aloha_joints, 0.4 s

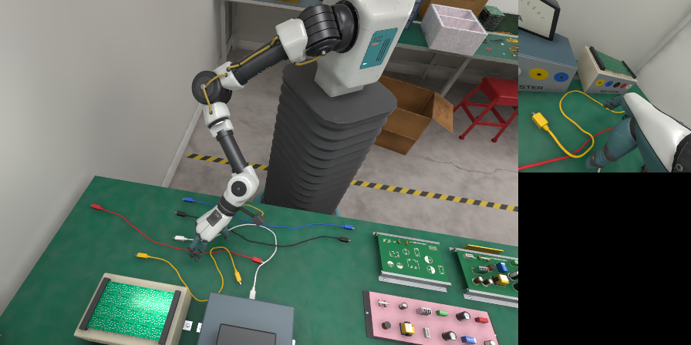R joints -37 52 99 -6 -63 112, 249 -584 69, 9 -14 -99, 25 -96 16, 96, tips 15 -10 123, 23 101 126, 6 105 125, -10 41 66, -22 39 59. Torso joints 417. Base. Camera 588 -650 870, -53 32 -78, 42 90 8
[-0.640, 0.899, 1.733, -0.113, -1.095, 1.958, 1.00, 0.015, -0.010, 0.123, 0.023, 0.101, 0.126, 0.006, 0.105, 0.125, -0.010, 0.041, 0.066, -0.022, 0.039, 0.059, 0.417, 0.000, 0.000, 0.000]

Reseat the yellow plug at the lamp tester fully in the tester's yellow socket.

[-0.318, 0.696, 1.691, -0.067, -1.290, 1.880, 0.59, 0.015, 0.017, 0.124, 0.023, 0.083, 0.125, 0.006, 0.084, 0.125, -0.010, 0.041, 0.066, -0.022, 0.039, 0.059, 0.417, 0.000, 0.000, 0.000]
